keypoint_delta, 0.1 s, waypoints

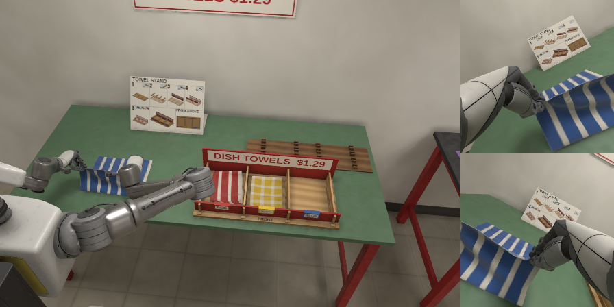R -432 1232 1143, -18 94 31, 9 -29 95, 0, tips 17 39 135, 25 52 135, 7 53 137, -11 52 132. L -673 1232 1168, 23 93 27, -10 30 -95, 0, tips 17 -40 135, 24 -54 136, 7 -52 136, -11 -52 132. Base. Camera 1363, 1 70 72, 100 -1 0

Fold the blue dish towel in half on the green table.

R505499552497505466497511467t503524491i496489496m499492496r500500500 L504499552496506465496512467t503477492i497514494m499507496r500500500 B500501500
